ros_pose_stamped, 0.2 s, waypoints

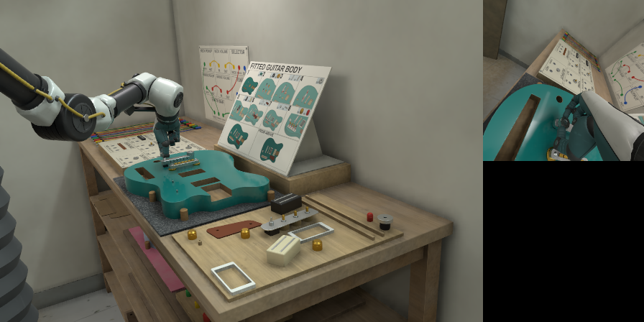R 635 -143 920, 0 0 -100, 76 65 0, 9, tips 18 30 107, 18 62 108, 7 45 63, -10 43 56, -22 42 51. Base. Camera -400 -835 1272, 88 38 -30, 38 -92 -7
pose: {position: {x: 0.6354, y: -0.1431, z: 0.9197}, orientation: {x: 0.419, y: 0.908, z: -0.001, w: 0.003}}
gripper: {position: 0.0087}
thumb: {thumb_x: 0.0180, thumb_y: 0.0303, thumb_z: 0.1066}
index: {index_x: 0.0181, index_y: 0.0625, index_z: 0.1080}
middle: {middle_x: 0.0066, middle_y: 0.0454, middle_z: 0.0627}
ring: {ring_x: -0.0098, ring_y: 0.0430, ring_z: 0.0560}
little: {little_x: -0.0219, little_y: 0.0420, little_z: 0.0505}
base: {forward: 0.0000, left: 0.0000, turn_left: 0.000}

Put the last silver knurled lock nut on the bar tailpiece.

pose: {position: {x: 0.6355, y: -0.1429, z: 0.9143}, orientation: {x: 0.419, y: 0.908, z: -0.001, w: 0.002}}
gripper: {position: 0.0000}
thumb: {thumb_x: 0.0178, thumb_y: 0.0336, thumb_z: 0.1047}
index: {index_x: 0.0190, index_y: 0.0567, index_z: 0.1051}
middle: {middle_x: 0.0066, middle_y: 0.0454, middle_z: 0.0626}
ring: {ring_x: -0.0100, ring_y: 0.0428, ring_z: 0.0559}
little: {little_x: -0.0215, little_y: 0.0420, little_z: 0.0504}
base: {forward: -0.0001, left: 0.0000, turn_left: 0.000}
